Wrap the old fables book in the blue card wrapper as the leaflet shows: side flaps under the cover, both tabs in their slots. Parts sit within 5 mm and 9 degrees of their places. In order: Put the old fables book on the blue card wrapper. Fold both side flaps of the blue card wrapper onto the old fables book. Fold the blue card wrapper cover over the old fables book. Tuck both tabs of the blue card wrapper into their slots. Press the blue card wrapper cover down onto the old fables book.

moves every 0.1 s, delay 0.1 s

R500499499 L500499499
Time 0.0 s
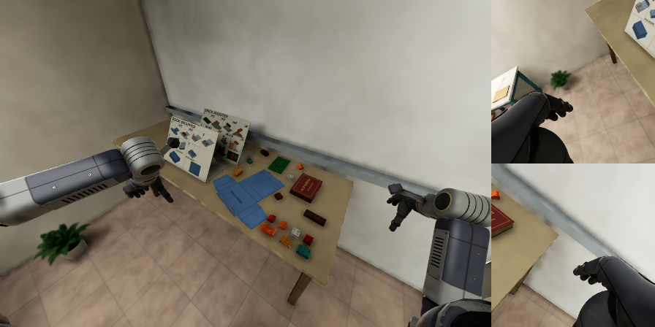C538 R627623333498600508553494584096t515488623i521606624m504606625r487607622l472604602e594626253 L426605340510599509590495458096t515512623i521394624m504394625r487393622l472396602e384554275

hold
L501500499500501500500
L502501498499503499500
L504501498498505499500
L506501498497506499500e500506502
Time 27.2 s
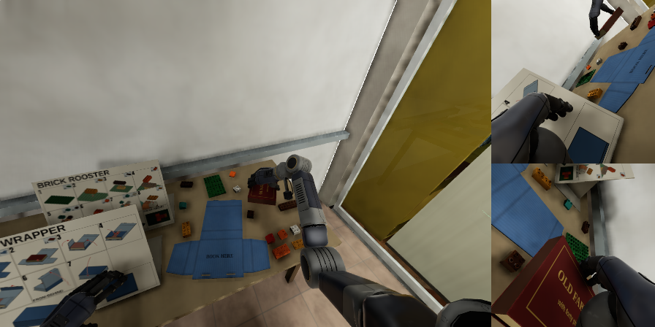C538 R519641379506592538401500516096t516479619i521612620m505610625r488603622l472602604e550622291 L406646279501588548462545419096t515512623i521394624m504394625r487393622l472396602e448620183

R472501463500513500500
R471500462500515500500
R472500464500516500500
R473500467500517500500
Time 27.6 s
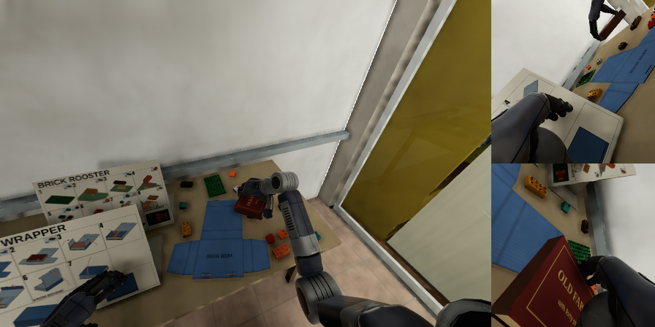C538 R508642364514592536407500537096t516479619i521612620m505610625r488603622l472602604e546632278 L406646279501588548462545419096t515512623i521394624m504394625r487393622l472396602e448620183

R475500469500517500500
R477501470500516500500
R479501472500517500500
R480501473500517500500
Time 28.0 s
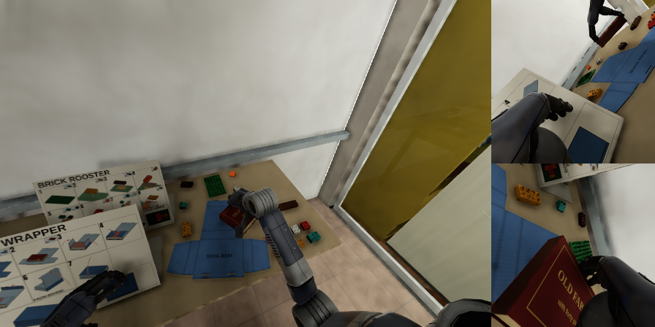C538 R497643351524592532419500559096t516479619i521612620m505610625r488603622l472602604e543636268 L406646279501588548462545419096t515512623i521394624m504394625r487393622l472396602e448621183

R480501474500517500500
R481502476500517501500
R482503477500517501500
R483504477499517500500
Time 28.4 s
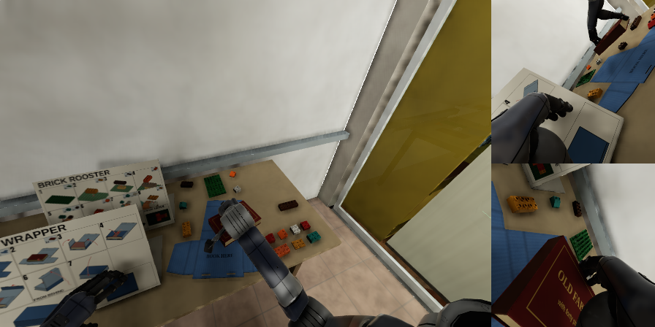C538 R487645338531592524441500580096t516479619i521612620m505610625r488603622l472602603e539637264 L406646279501588548462545419096t515512623i521394624m504394625r487393622l472396602e448621183

R483505478499516500500
R483506479500516500500t494518504i501481506r501496501
R484507480500517500500
R486509481500517500500
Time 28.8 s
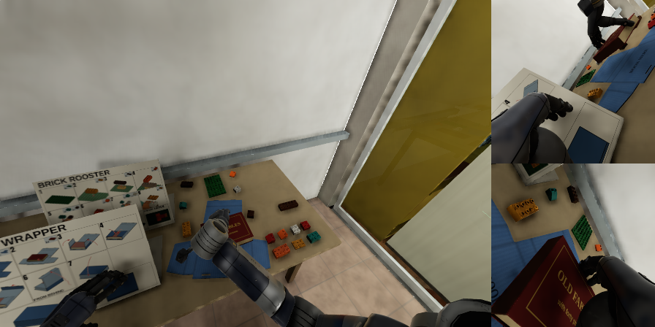C538 R480648329537592514463500593096t516479619i522613620m505610625r488603622l472602603e533635265 L406646279501588548462545419096t515512623i521394624m504394625r487393622l472396602e448621183

R486511482500517500500
R487515483500517500500
R489519485500516500500
R494521490500512501500
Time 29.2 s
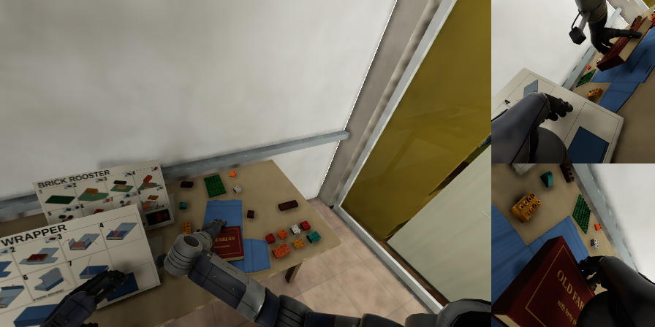C538 R474656321540592504489500599096t516479619i522613620m505610625r488603622l472602603e526633265 L406646279501588548462545419096t515512623i521394624m504394625r487393622l472396602e448621183

R497519495500508501500
R500511497500505500500
hold
hold
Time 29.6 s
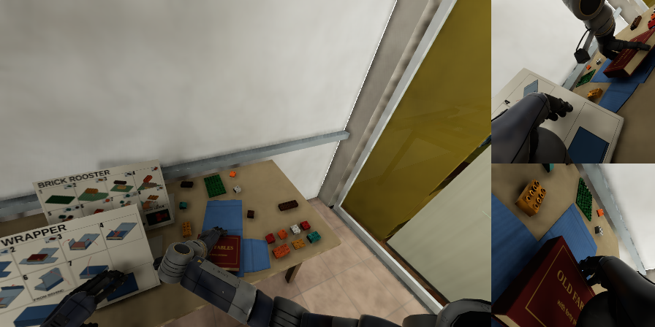C538 R473661320540592501497500600096t516479619i522613620m505610625r488603622l472602603e525632264 L406646279501588548462545419096t515512623i521394624m504394625r487393622l472396602e448621183

R502501501500499500500
R503504502500498498500
R504506501500498496500
R503507500500498496500
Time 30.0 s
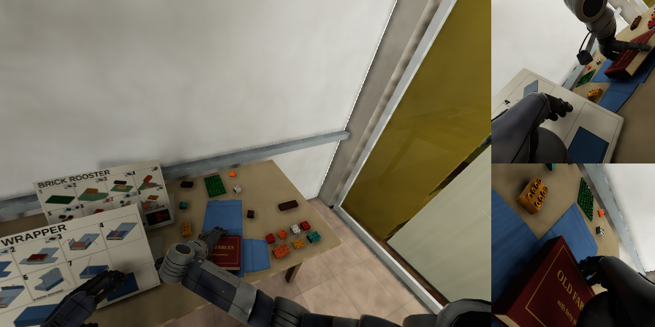C538 R474663321542591502495500600096t516479619i522613620m505610625r488603622l472602603e525633264 L406646279501588548462545419096t515512623i521394624m504394625r487393622l472396602e448621183

R501508499500498497500
R501506499
R501502499
R501501499
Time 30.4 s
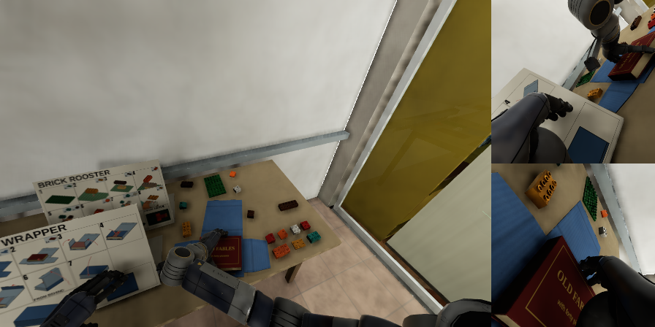C538 R475666321545589503493500600096t516479619i522613620m505610625r488603622l472602603e526633264 L406646279501588548462545419096t515512623i521394624m504394625r487393622l472396602e448621184

Rt495518504i500479506r502495501
hold
R501501500t497516505i500484505m498485502r502496501
Rt497504502i500495502m499495501r500499500l500501500
Rt500500499i500501500m500501500r500501500
Rt500499499i500502499m500502499r500503500l500501499
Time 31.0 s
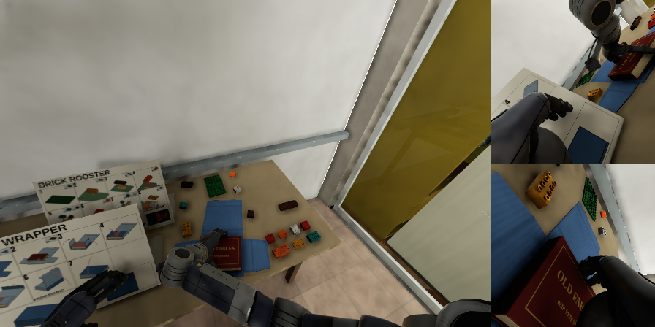C538 R474666321545589504493499600096t515476618i521613620m505610625r487603622l472603603e526633264 L406646279501588548462545419096t515512623i521394624m504394625r487393622l472396602e448621184

Rt501499498i501504497m500504497r501505499l500503499
Rt499497498i501504497m500504497r501506498l500504498
Rt501493494i500511491m500513489r501518490l499516487
Rt498494495i499509493m500511491r500523484
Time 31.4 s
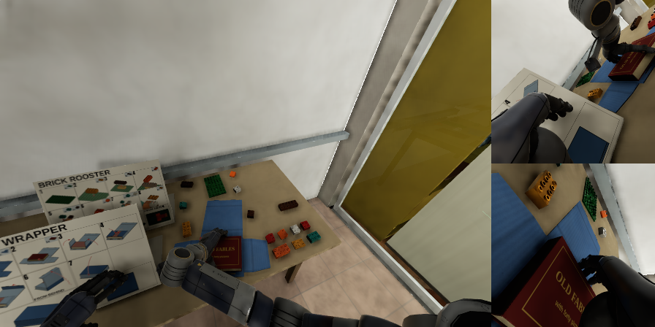C538 R474666321545589504493500600096t516475617i522617618m505614623r488607621l472606601e526633264 L406646279501588548462545419096t515512623i521394624m504394625r487393622l472396602e448621184

Rt499495496i499505496m499508493r500514490
Rt500498498l500504496
R501498499r500499500
R501492499l500501499
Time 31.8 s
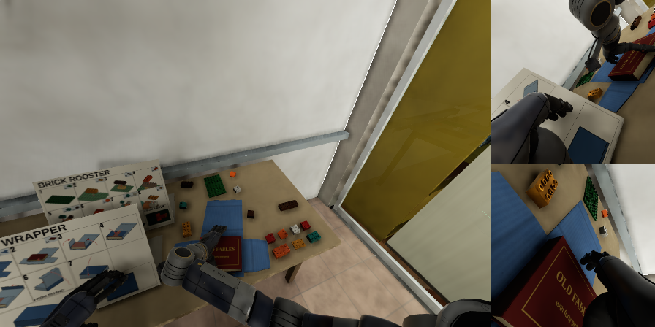C538 R475666321545589503493500600096t515468611i521625611m504625613r488626609l471621589e526633264 L406646279501588548462545419096t515512623i521394624m504394625r487393622l472396602e448621184

R501484499
R500471499
R501461499
R501462500
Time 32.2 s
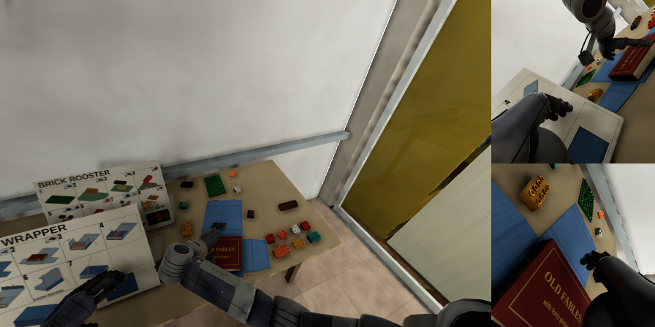C538 R474657321545589503493500600096t516468611i521625611m504625613r488626609l471621588e523631266 L406646279501588548462545419096t515512623i521394624m504394625r487393622l472396602e448621184

R501470500500500499500
R501483499
hold
hold
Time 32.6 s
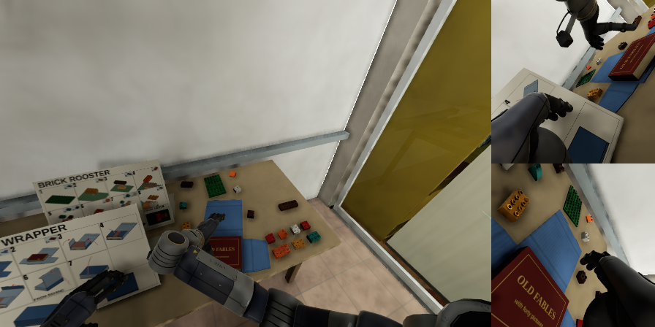C538 R475646321545589503493500600096t516468611i521625611m504625613r488626609l471621588e521630268 L406646279501588548462545419096t515512623i521394624m504394625r487393622l472396602e448621184

hold
hold
hold
R501500500
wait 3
Rt500502502i499497503m500492502r500498501
Rt500507506i497491507m500462503r499481507l500493506
Rt500513509i495485510m501432485r500435498l503458518
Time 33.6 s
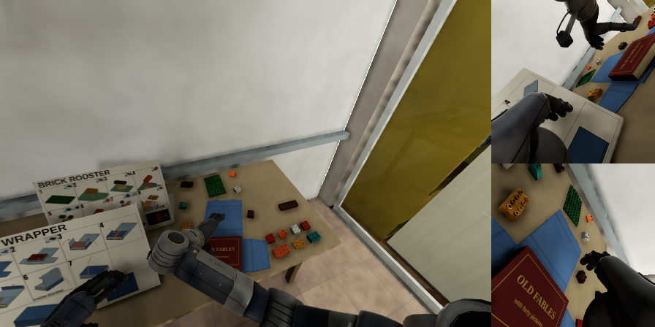C538 R475647321545589503493500600096t516469611i521624612m504623614r488625609l471621588e521630268 L406646279501588548462545419096t515512623i521394624m504394625r487393622l472396602e448621184

Rt498516509i496484509m502435466r501423472l507427500
Rt500513506m502461462r503444454l508432466
Rt502507503i499495502r501479461l504463458
Rt501503502m501497491r501496483l501492473
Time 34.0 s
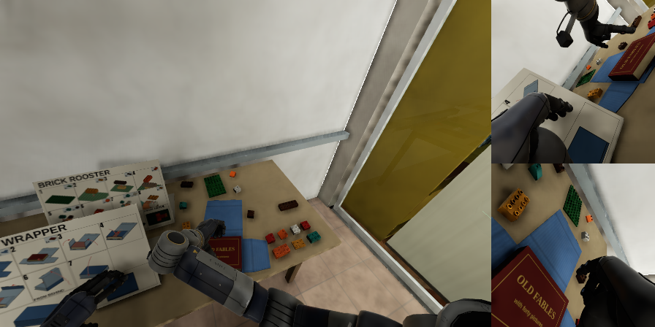C538 R475647321545589503493500600075t515486622i516606623m506545581r489541577l478540577e521630268 L406646279501588548462545419096t515512623i521394624m504394625r487393622l472396602e448621184

Rm500499496l500500491
Rr501500498l500501497
Rl501500498 Lm500501500
Rl501500498 Li498500500m500515500r500508501l500501501
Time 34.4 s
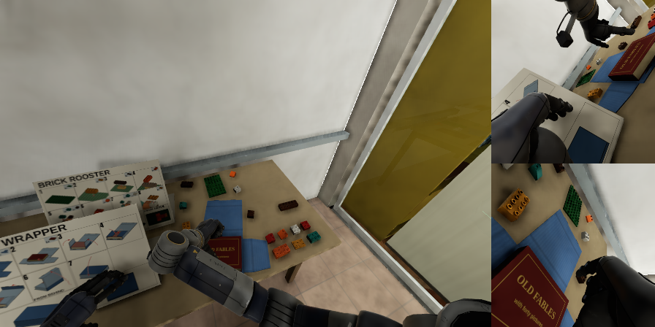C538 R475647321545589503493500600072t515488623i516606623m506543574r490540567l478539561e521630268 L406646279501588548462545419096t515512623i521394624m504394625r487393622l472396602e448621184

Li496500500m500547485r500538496l502520507
Li495500500m501554465r502562471l505552498
Lm502539454r502552450l507561471
Li498500500m502516466r503524452l505539452
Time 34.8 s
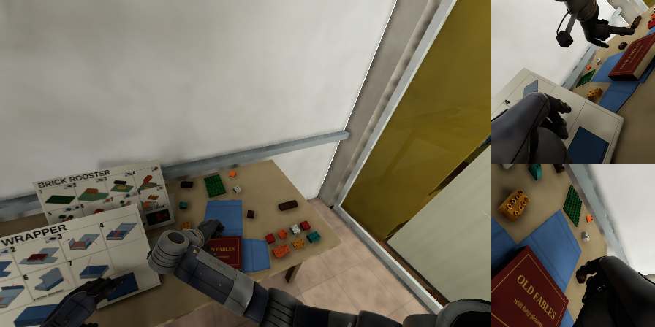C538 R475647321545589503493500600072t515488623i516606623m506543574r490540566l479539559e521630268 L406646279501588548462545419073t515512623i516396624m505452591r489456592l477450598e448621184

Ll502512465
Ll500499484
hold
R502500500t500503501i500492502 L503499499t500497501i500503501m500500499l500499497
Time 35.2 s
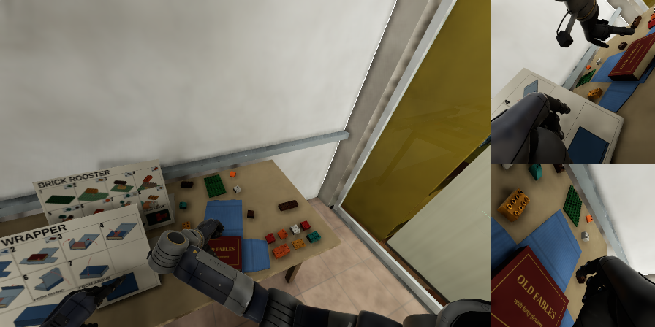C538 R475647321545589503493500600072t515488623i516606623m506543574r490540566l479539559e521630268 L406646279501588548462545419072t515512623i515394624m506456575r490460566l478461561e448621184

R507501506501497502500t500511501i500482499 L513498501t500489502i500511502
R513502514503494504500t500512501i500483496 L526498503t500489501i500511501
R517503518505492506500t500511500i500487489 L538497509500500501500t500489500i500513497
R519503519506490508500t500509496i500495493 L546498516t500491496i500511491
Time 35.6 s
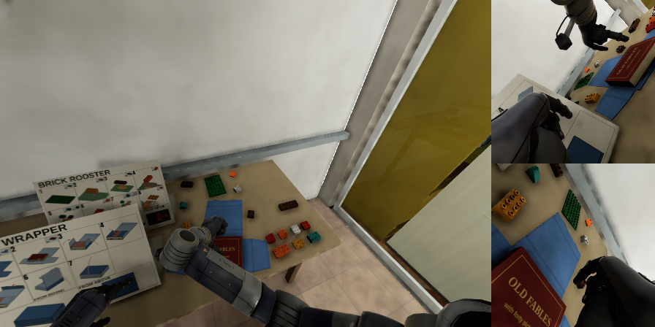C538 R478648326541591508487497599051t515499625i516587621m506543574r490540566l479539559e525632267 L414645280501588548462545419055t515501625i515406625m506456574r490460566l478461560e453619182

R518503517506488509500t500509490i500498495 L546500523501500501500t500490491i500507493e512490493
R515503515506488509500t499505493i499500499 L542500528501500502500t500495493i500503493
R514503514506488509500t499503493 L538502533t500498495
R514503514506488509500t499501498 L535503538501500501500t500498499i500501500
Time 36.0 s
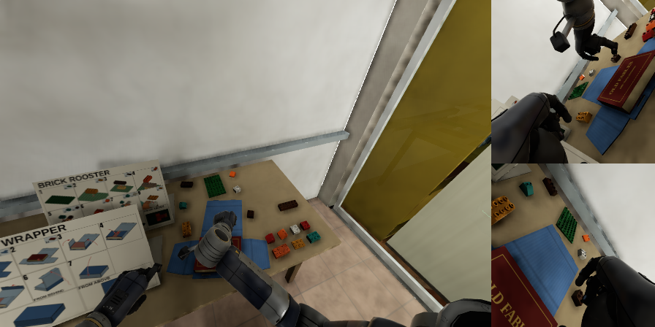C538 R485650335524594524469484594039t515510616i515583615m506543574r490540566l479539559e540638259 L435646294498588548461544419039t516491617i516417615m506456574r490460566l478461560e457617181

R513504513505489510500t500501498 L531505542501501501500t500494498i500505500m500500498r500499498l501500498
R513505512504489510500t500500499 L527506544501501502500t500499497i500500499m499500500r500499500l501500500
R512506511504488510500 L522509545501500502500m500500501
R512506511504488510500 L519511546501500501500m500500501r500500501
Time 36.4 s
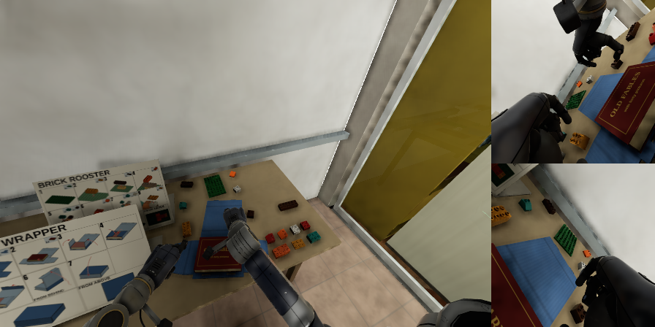C538 R490652341505594532456473586038t515511614i515583615m506543574r490540566l479539559e549641250 L446649313496587549460544420036t515488614i515418615m506456574r490459566l479461559e453629194

R511507511503488510500 L515513547501500501500
R511508510503488510500 L511515547501500502500
R510511509503488511500 L506517547
R509513508502489511500 L503519546
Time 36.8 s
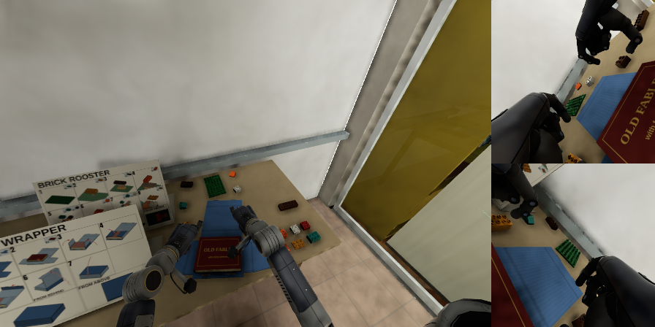C538 R494656346484592535446462575038t515511614i515583615m506543574r490540566l479539559e552641243 L451655335495586550459544420038t515489613i515417614m506456574r490460566l479461560e449638214

R507514506502491509500 L500518537
R504514503501493506500 L498514526
R502508501501496503500 L498508513501500501500
hold
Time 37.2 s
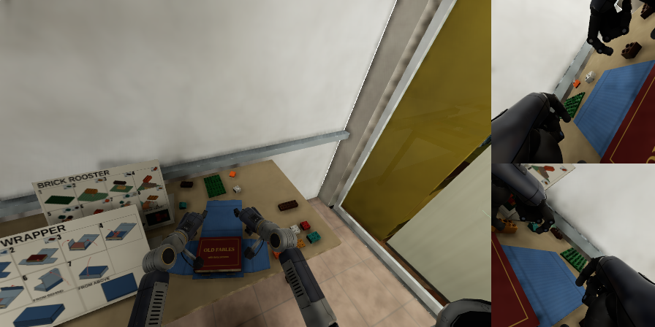C538 R495661348471589535443455568038t515511614i515583615m506543574r490540566l479539559e552641242 L451661347494586551458544421038t515489613i515417614m506456574r490460566l479461560e448640225

R500500498 L500500499500500500500
hold
hold
hold
R499499499
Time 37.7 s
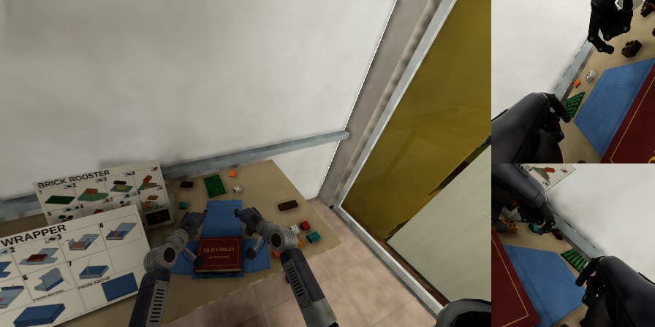C538 R495662348471589535443455568038t515511614i515583615m506543574r490540566l479539559e552641242 L451661347494586551458544421038t515489613i515417614m506456574r490460566l479461560e448640226

hold
R499499499
hold
hold
hold
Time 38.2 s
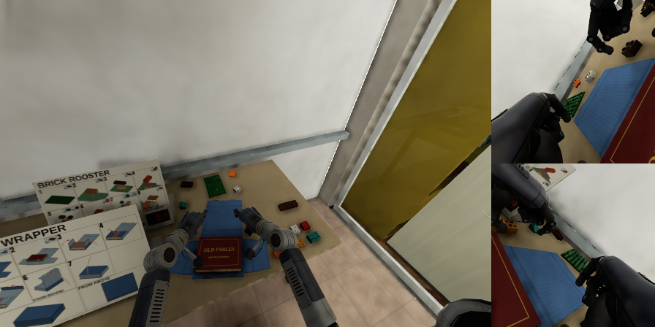C538 R495661348471589535443455568038t515511614i515583615m506543574r490540566l479539559e552641242 L451661347494586551458544421038t515489613i515417614m506456574r490460566l479461560e448640226

R498510498 L500511497
R496520496 L500521495500499500500
R496518495 L501518495
R497510495 L501510496
